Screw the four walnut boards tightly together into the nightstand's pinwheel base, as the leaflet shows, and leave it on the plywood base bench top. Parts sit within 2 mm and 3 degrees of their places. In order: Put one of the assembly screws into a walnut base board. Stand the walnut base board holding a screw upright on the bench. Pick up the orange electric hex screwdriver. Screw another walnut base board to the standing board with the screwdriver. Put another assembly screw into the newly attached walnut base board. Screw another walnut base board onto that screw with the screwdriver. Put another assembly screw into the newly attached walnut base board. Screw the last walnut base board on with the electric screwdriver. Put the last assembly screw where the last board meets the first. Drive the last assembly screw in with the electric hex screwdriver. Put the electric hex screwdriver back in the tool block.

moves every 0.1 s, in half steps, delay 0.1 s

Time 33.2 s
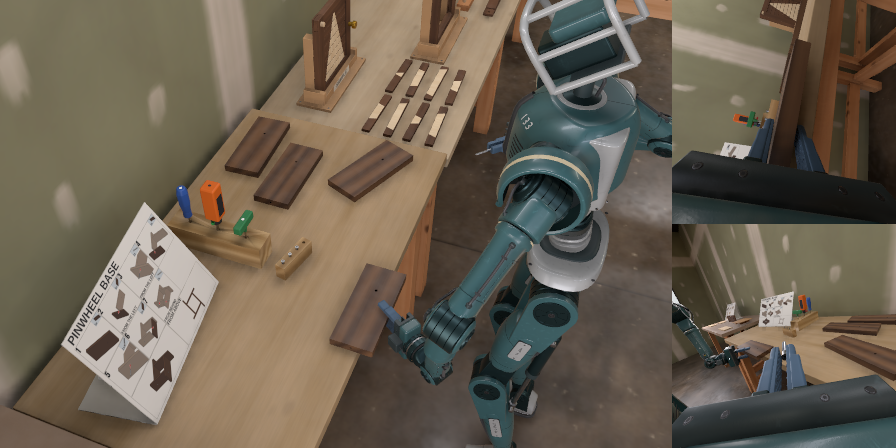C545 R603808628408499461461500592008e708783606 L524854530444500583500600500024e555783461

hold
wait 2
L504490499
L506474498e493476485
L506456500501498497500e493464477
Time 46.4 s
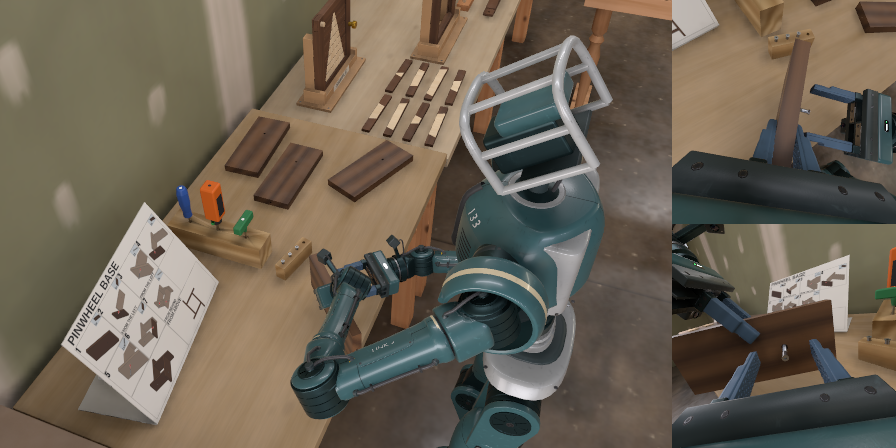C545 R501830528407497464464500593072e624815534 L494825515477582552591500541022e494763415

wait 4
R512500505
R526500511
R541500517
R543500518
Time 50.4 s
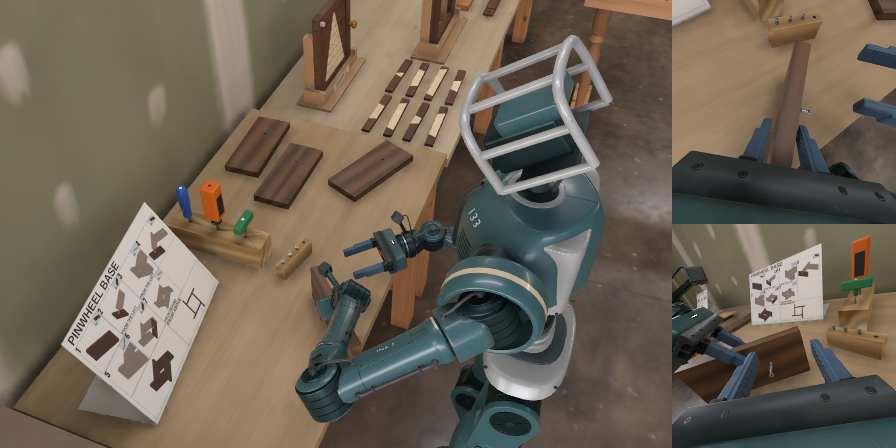C545 R506826543405515472473509596072e632813547 L494836516477582552591500541036e495769417

R484478570494518466500 L500438492
R485478572494518466500 L488430476503494501500
R486478569494518466500 L473428454503486503500
R486478567494518466500 L459434437505478503500
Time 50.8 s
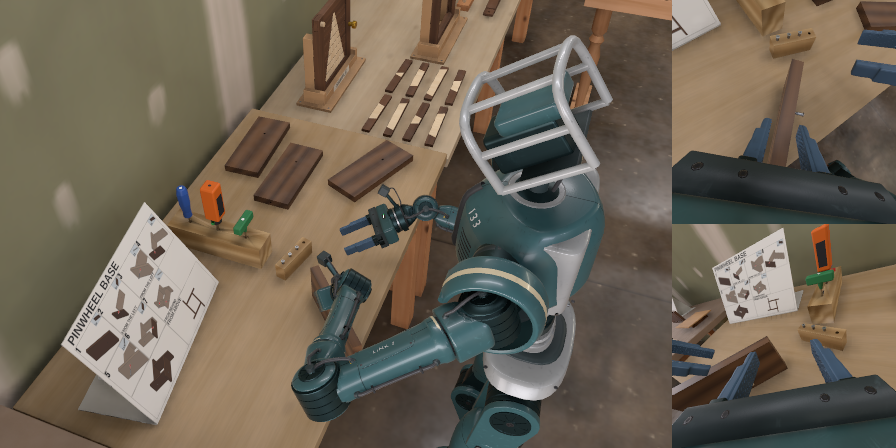C545 R502820560409538484490518598072e619817544 L493822512474581553590500543036e495760409

R486476567494518468500 L450438428506474505500
R488476569496518468500 L449442424506472506500
R488476569496518466500 L446440423506472506500
R487476567494516466500 L446442423508472506500
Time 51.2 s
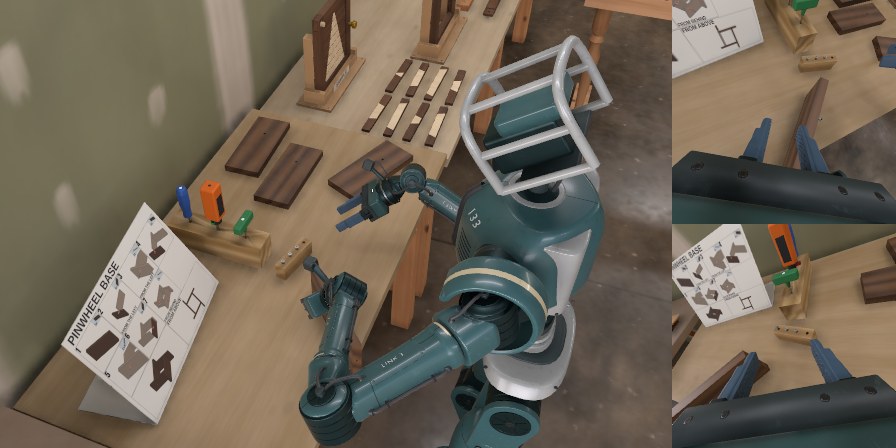C545 R499816574419559493508522597072e603817552 L483808496461578550580501560036e501753393

R487474567494516468500 L446442423508472506500
R490474568494516468500e429470575 L449444424506474506500
R491474566494516468500e443458593 L452448427506474505500
R489472566496516468500e451446604 L460454439506478505500
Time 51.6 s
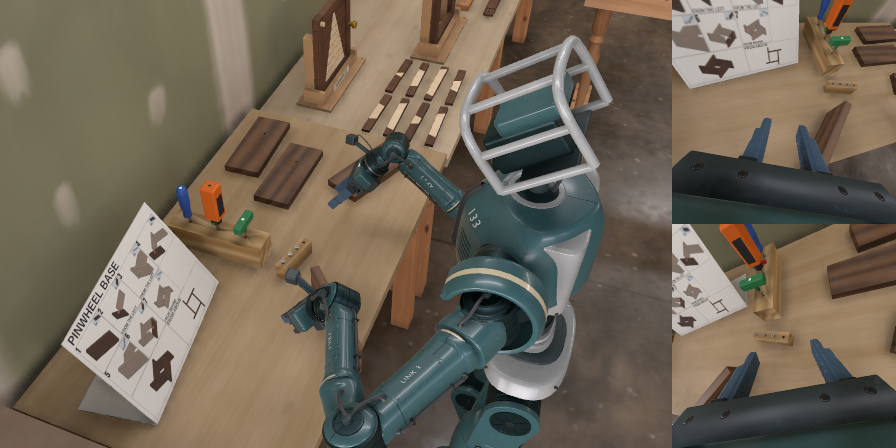C545 R497811586432574498522524595072e591813563 L473797481450573546569501573036e509748382

R489472566496518468500e454436600 L469466453503484503500
R491472566494518468500e455430590 L481482474501490502500
R491472566494516466500e454422581 L493494490
R491472566494516468500e456416573
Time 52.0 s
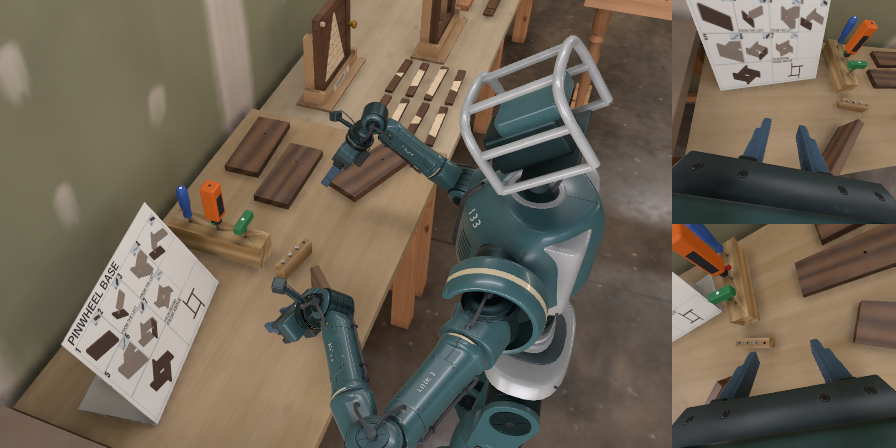C545 R495805602455589502541519589072e578796588 L467790471443571541559500581036e515744376

R491472566494516468500e457414562
R491470566494516468500e454408552
R490470562494516468500e452404540
R491470559495516470500e452404528
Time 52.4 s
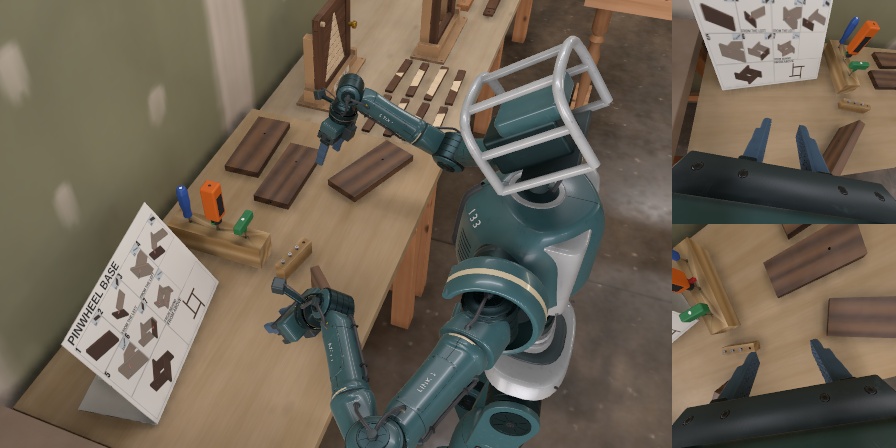C545 R492799616477597502555511583072e568777599 L467790471443571541559500581036e515744376

R493472559495516472500e450404516
R494476548497512476500e455414504
R495480537497510482500e461428496
R498490520499506490500e475458495
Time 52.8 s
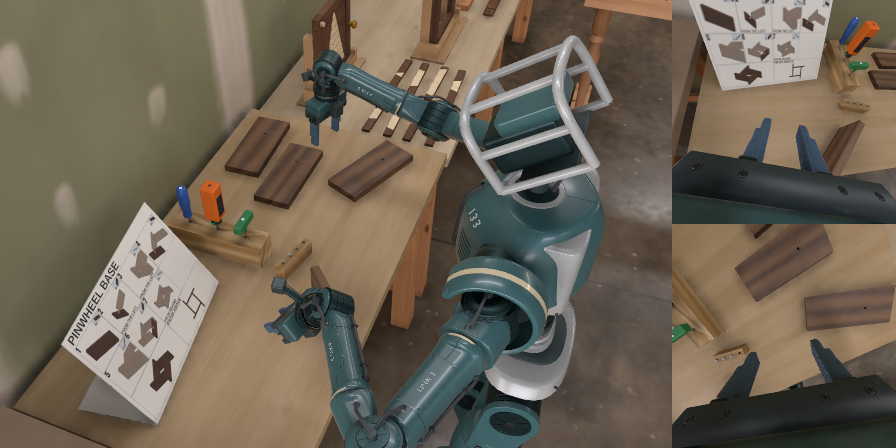C545 R491794626496600500564503577072e561762601 L467790471443571541559500581036e515744376

R500496508
L500500500
hold
hold
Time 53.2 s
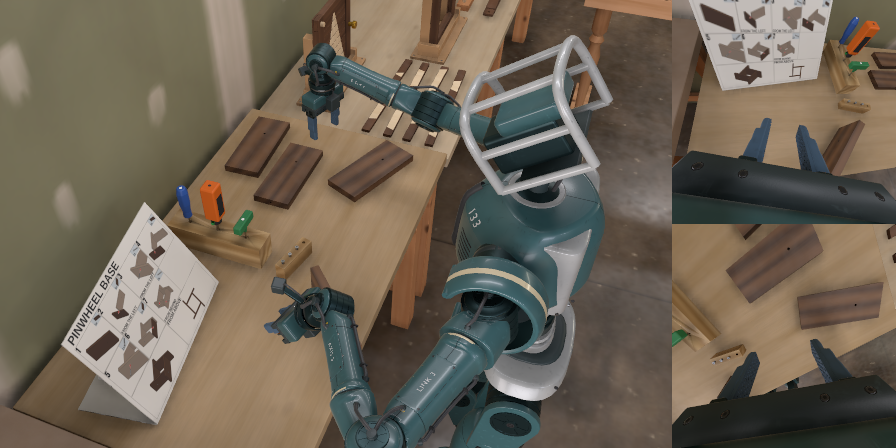C545 R491792629500600500566500575072e558756600 L467790471443571541559500581036e515744376

B505501508
B514503524
B525507542
B534510555
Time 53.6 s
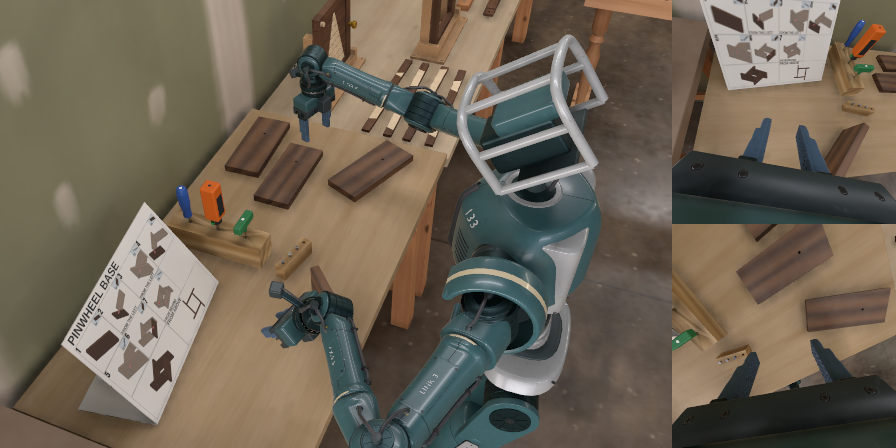C545 R482792625500600500562501578072e552757600 L464789466441571539555500584036e516744374

R495502497 B540511564
B542511567
B540511566
B534510557
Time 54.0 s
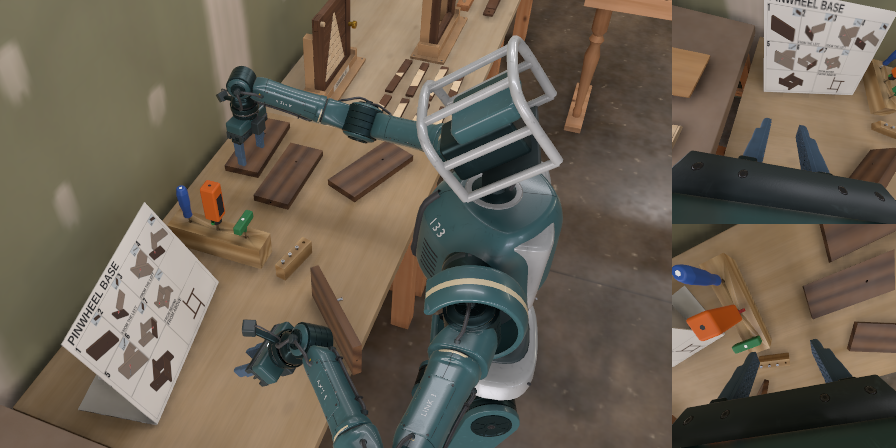C545 R439793602500600500547500589072e516757591 L452790442435571527538500592036e521744362

B527508545
B516504527
hold
hold
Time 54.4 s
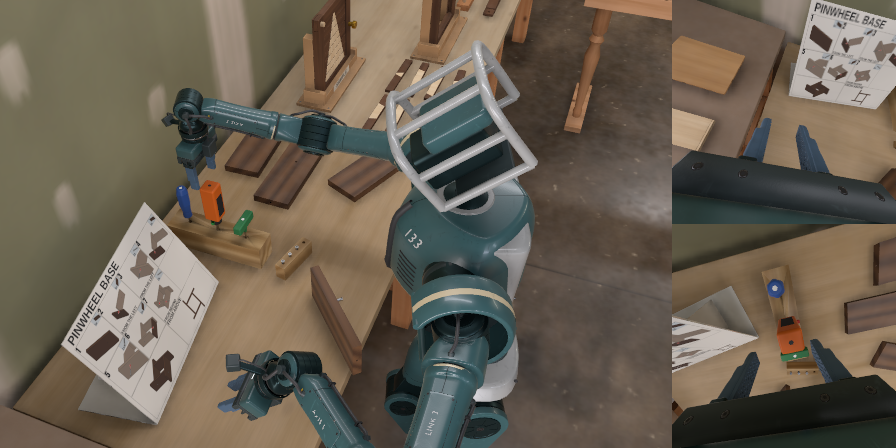C545 R416793583501600500536500593072e490756579 L447790426432571520528500596036e526744354

hold
R499500498
hold
hold
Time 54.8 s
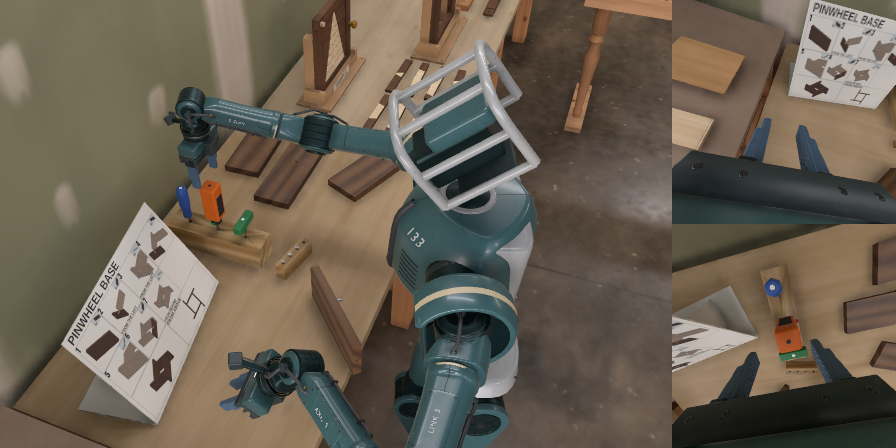C545 R418792584500600500536500593072e490757580 L448790427432571520528500596036e526744354

hold
R500514500
R500526500
R500522500
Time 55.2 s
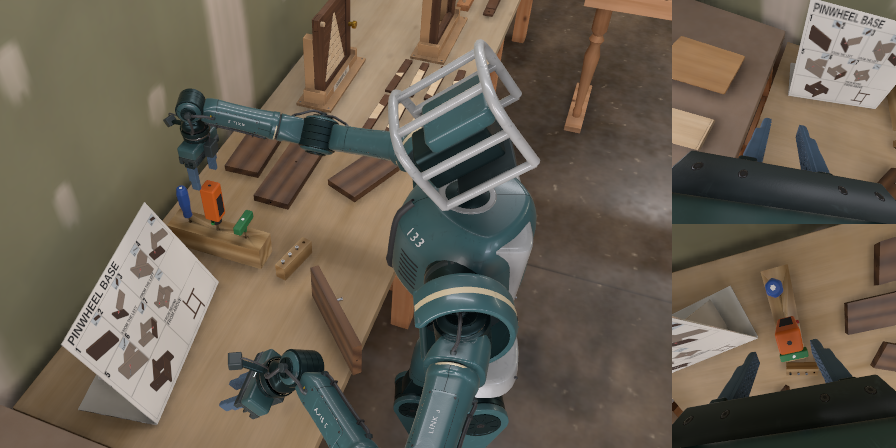C545 R417794584500600500536500593072e490757580 L448790427432571520528500596036e526744354

R498508501
hold
hold
hold
R505512503500498500500
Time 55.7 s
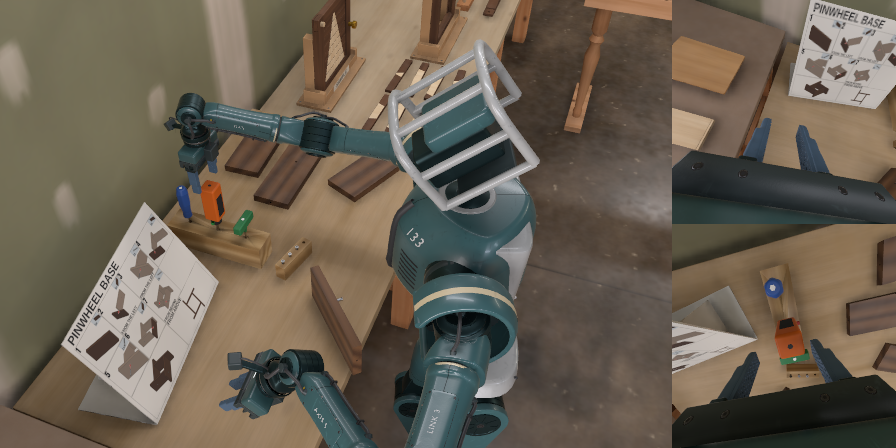C545 R417796584500600500536500593072e490758579 L448790427432571520528500596036e526744354

R508526506
R509542508500498500500
R509552508500498500500
R506562505
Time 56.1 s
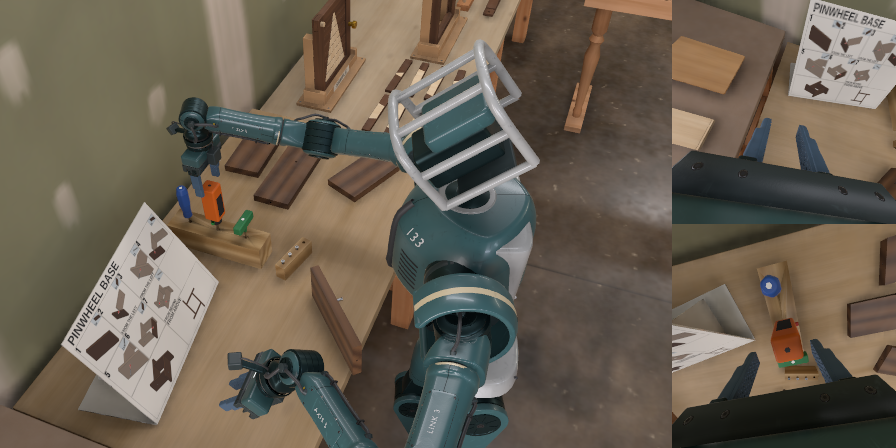C545 R419803585500600500535500594072e493763581 L448790427432571520528500596036e526744354

R503562501
R500558500
R501550502
R500538500
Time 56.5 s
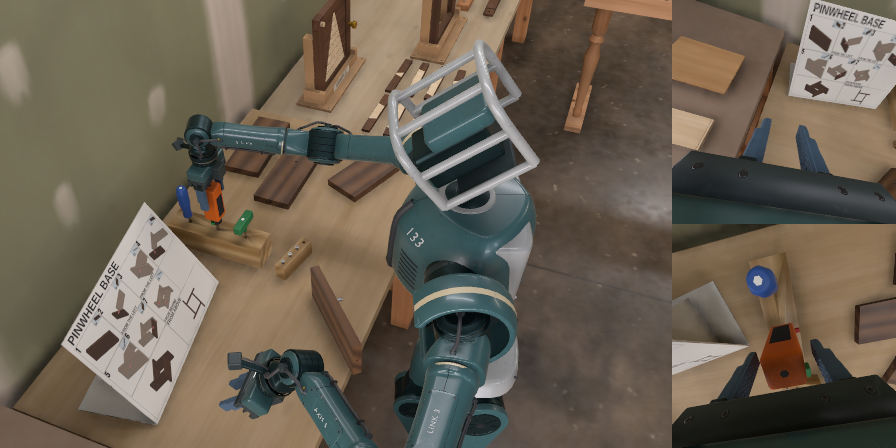C545 R419815585500600500535500594072e494767580 L448790427432571520528500596036e526744354

R500528500
R500516500
hold
hold
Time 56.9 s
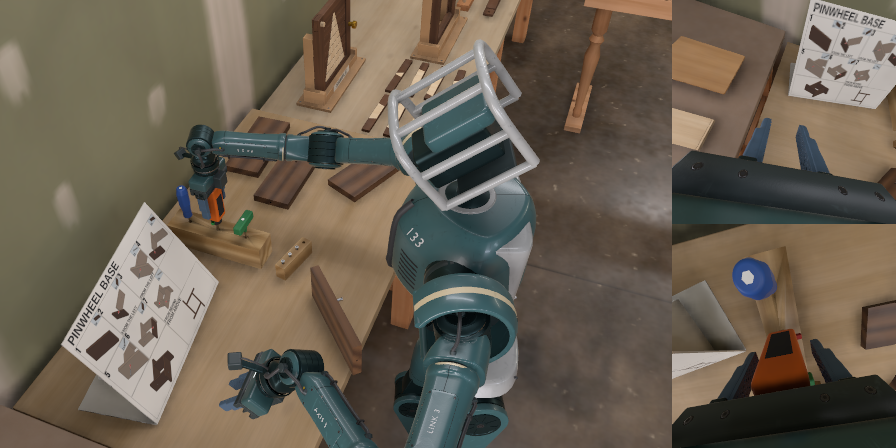C545 R419820586500600500535500594072e494768580 L448790427432571520528500596036e526744354

hold
hold
R500498500500500500460
R500500500500500500460
R500500500500500500460
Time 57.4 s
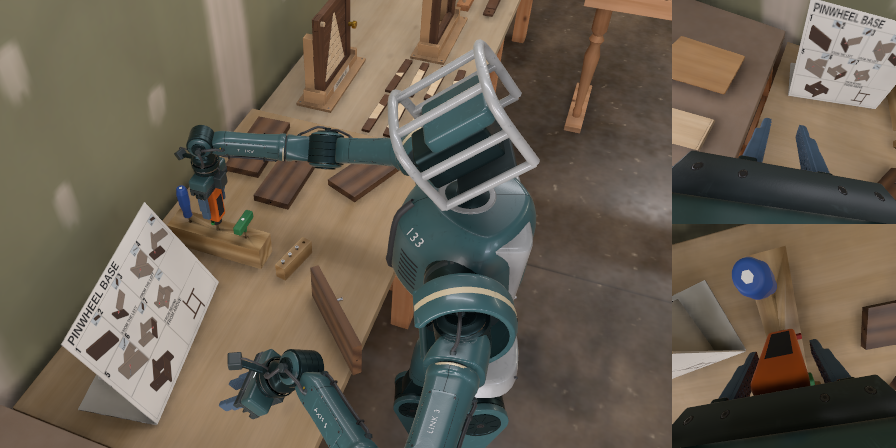C545 R419820586500600500535500594061e494768580 L448790427432571520528500596036e526744354

R500500500500500500460
R500500500500500500460
R500500500500500500460
R501500502502500499490
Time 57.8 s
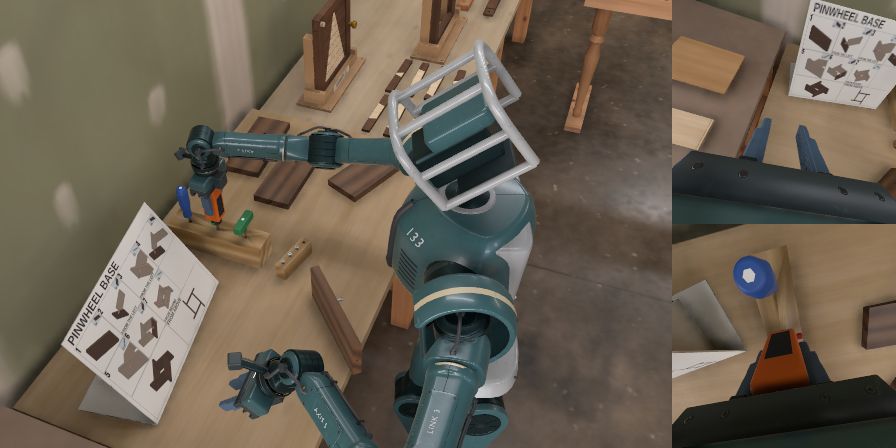C545 R419820585500600500535500594042e494768580 L448790427432571520528500596036e526744354

R501500502502500499490
R501500502502500499490
hold
hold
hold
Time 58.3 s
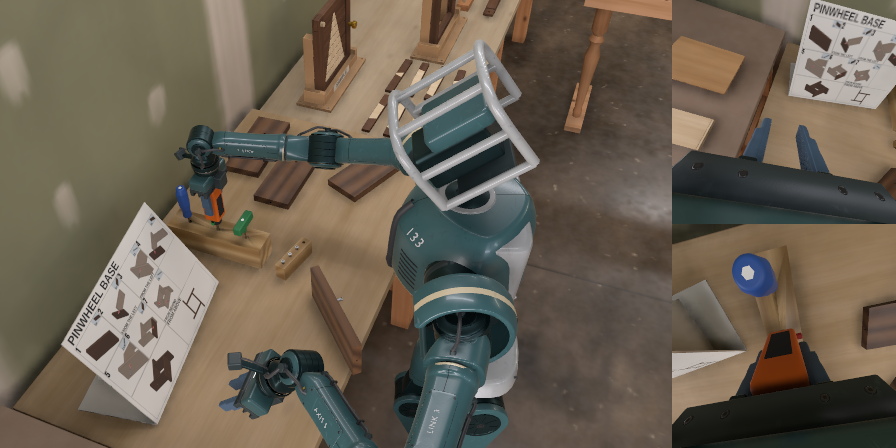C545 R419820585500600500535500594042e494768580 L448790427432571520528500596036e526744354

hold
R501488502
R501474502
R499450503
R500434500
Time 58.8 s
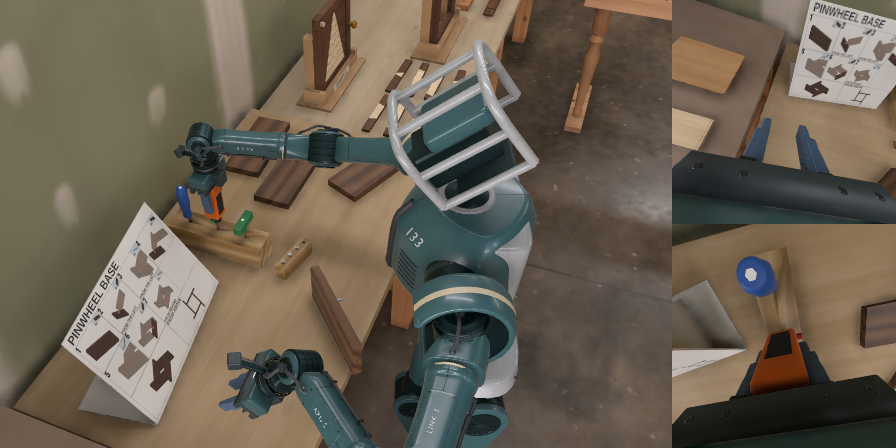C545 R419816585500600500535500594042e494767580 L448790427432571520528500596036e526744354

R501416502
R502408508e496468508
R513424534e503474516
R523454560500500500500
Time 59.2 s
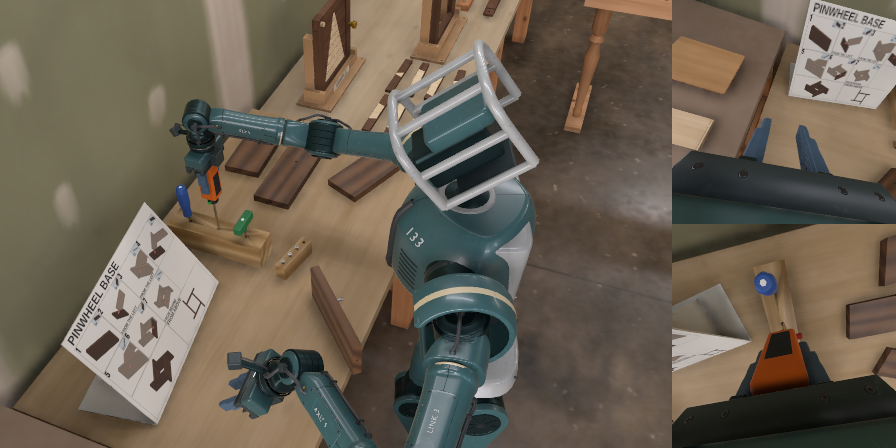C545 R420800587500600500534500594042e493762582 L448790427432571520528500596036e526744354

R522476564499498503500
R512486544498496507500
R501490496497492518500
R498492453496486526500
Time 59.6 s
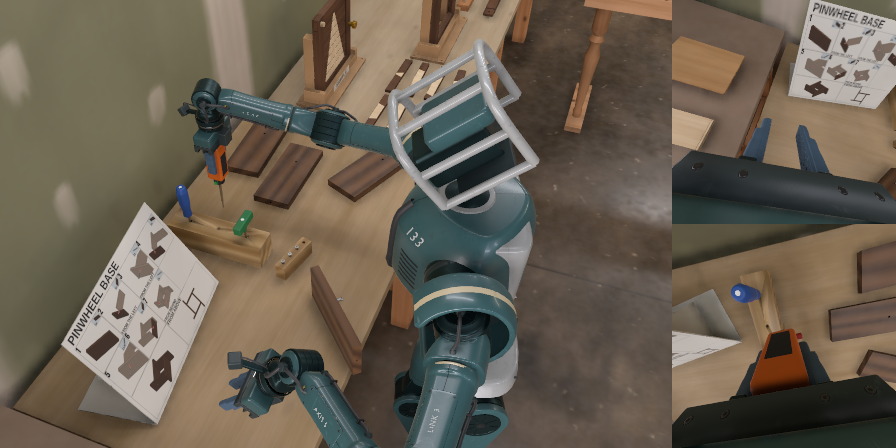C545 R423795597494600499532503595042e498761590 L448790427432571520528500596036e526744354

R506496437495484531500
R517500442493482532500
R526502448491482532500
R532504450491482532500
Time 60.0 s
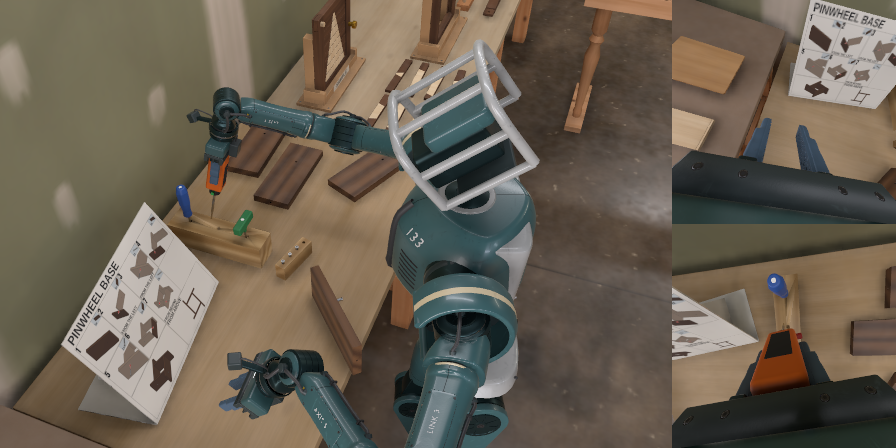C545 R426795584472596492517513598042e511771596 L448790427432571520528500596036e526744354

R538504453493482532500e579540530
R543506455493482532500
R546506458493484532500
R550506459493482532500
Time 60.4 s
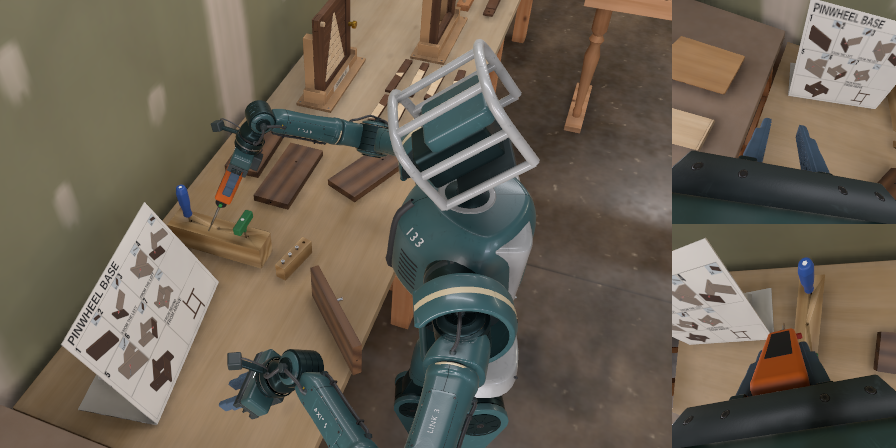C545 R434797576454587484503519598042e524777601 L448790427432571520528500596036e526744354

R554506460493482532500
R558508459493482532500
R561508460493482532500e605514509
R563508459493480532500
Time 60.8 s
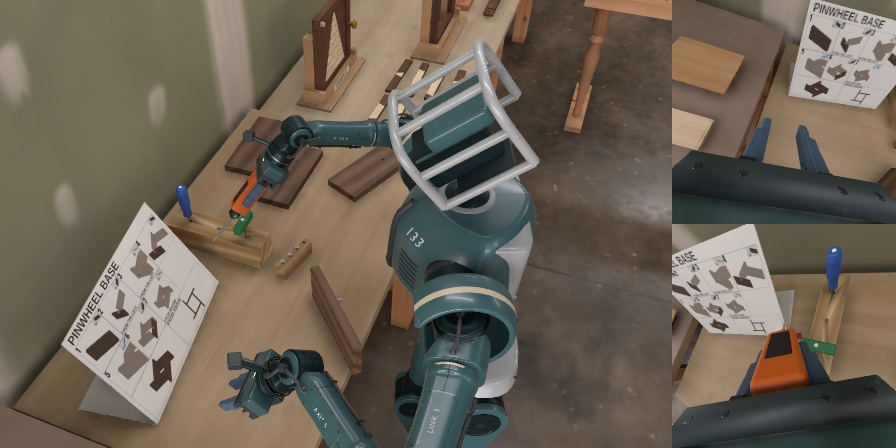C545 R445798567438574473486523596042e544780607 L448790427432571520528500596036e526744354

R565510461493482532500
R570512461493482532500
R575512464493482532500
R577512463493482532500
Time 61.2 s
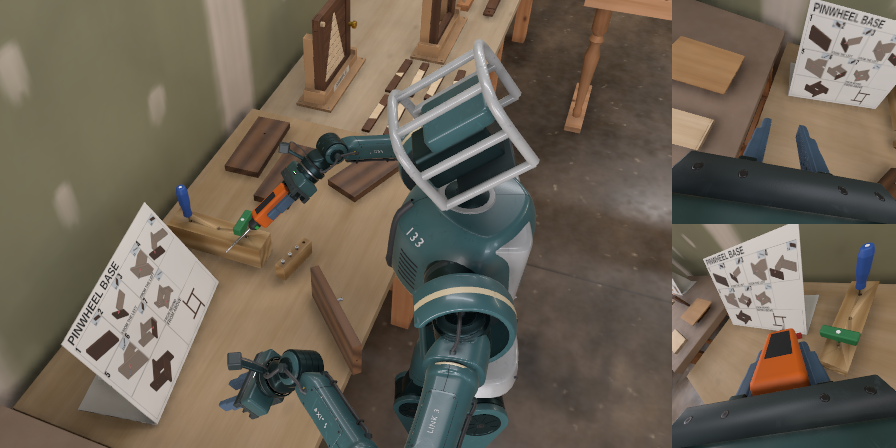C545 R460800559427556461468522592042e567784604 L448790427432571520528500596036e526744354

R578512463493482532500
R579512465493482532500
R580512468493482532500e599504427
R580512468493482532500e591530388
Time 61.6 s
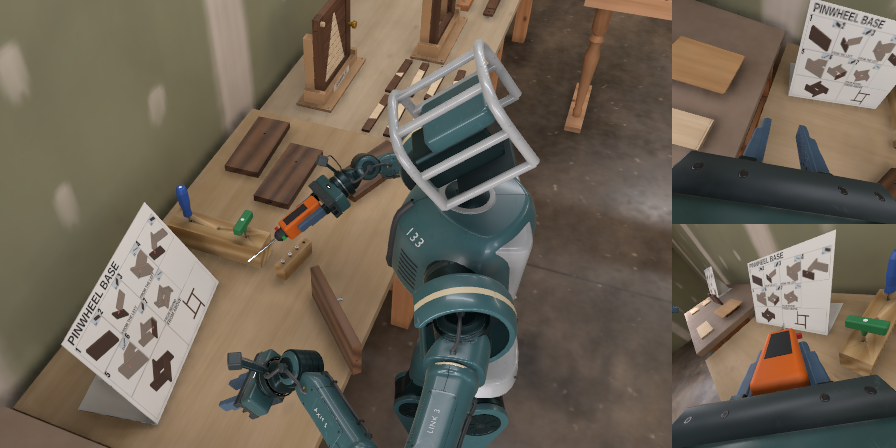C545 R479803551421533448450517585042e596785590 L448790427432571520528500596036e526744354

R583512465493482532500e582534367
R587510464493482532500
R591512463493480532500
R592512465493482532500
